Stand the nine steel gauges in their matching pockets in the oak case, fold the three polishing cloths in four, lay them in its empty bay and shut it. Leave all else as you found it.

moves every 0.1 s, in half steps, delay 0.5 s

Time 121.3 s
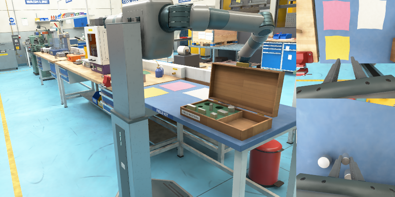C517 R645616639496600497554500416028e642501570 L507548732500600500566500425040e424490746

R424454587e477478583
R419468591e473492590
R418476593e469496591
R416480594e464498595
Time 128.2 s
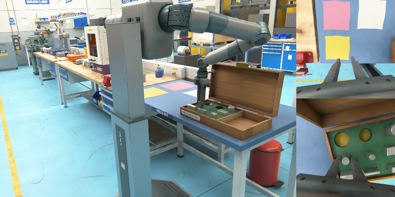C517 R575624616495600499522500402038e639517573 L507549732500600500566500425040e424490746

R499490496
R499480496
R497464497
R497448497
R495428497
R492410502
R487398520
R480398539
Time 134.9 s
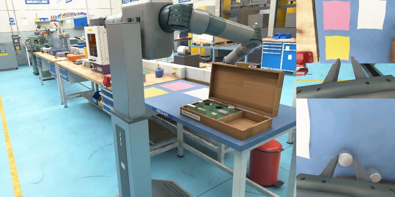C517 R622632652488599492554500416055e634521584 L507549732500600500566500425040e424491746

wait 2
R499490498e501490502
R499482498e502486501
R502466499e505476503
R503450503
R505430505
R506410507
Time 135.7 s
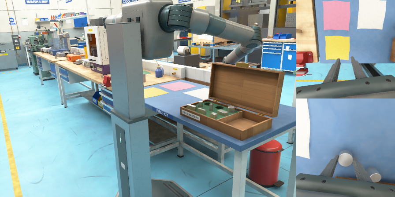C517 R622632652487599492554500416055e634521584 L507549732500600500566500425040e424491746

R507394511
R505382517500502500500e512434505
R490382532500508500500e505432519
R474390549500512500500e497438534
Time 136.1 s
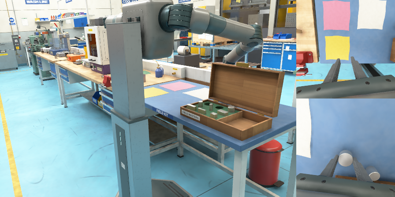C517 R623628653488599491554500416055e636517584 L507549732499600500566500425040e424490746

R456408566500518500500e485456558
R441426580500520500500e476466571
R431444587500524500500e467480584
R425454591500526500500e463486583
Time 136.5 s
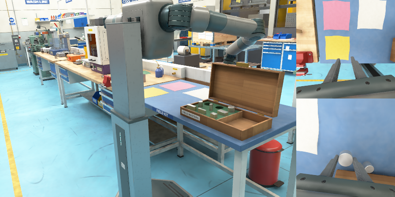C517 R624613655488599492553500415055e638508584 L507549732499600500566500425040e424490746

R421460590500530500500e457490586
R418462587502534499500e458492580
R424468571502538499500e463492568
R429472551502540499500e472490549
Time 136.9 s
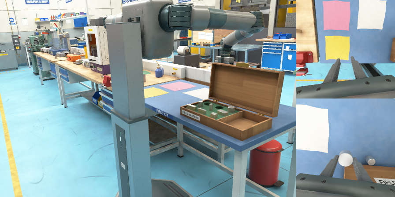C517 R617599665487599492546499411055e635501593 L507549732499600500566500425040e424490746

R441478527500542500500e484490525
R450482507501544502500e494490510
R459488493501544502500e501492502
R463490485501544502500e505492495
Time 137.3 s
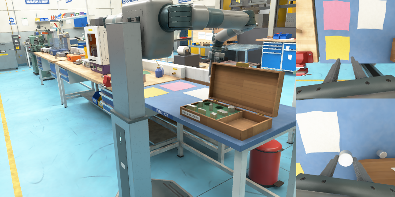C517 R604593681486599495528499404055e629499605 L507549732499600500566500425040e424490746

R464490483500544500500e503490497
R464490483500544500500e503490497
R464490483500544500500e504490493
R464492483500544500500e503490495 Le502498501
